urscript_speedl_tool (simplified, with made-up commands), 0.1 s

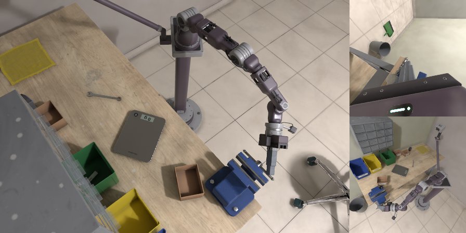R 387 1023 323, -9 46 -89, 36 -82 -46, 0. Camera 1092, 1 87 48, 100 -2 0

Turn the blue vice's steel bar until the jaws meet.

speedl(in_tool([0.033, -0.193, 0.043, 0.00, 0.00, 0.00]), a=5)
rq_move(255)
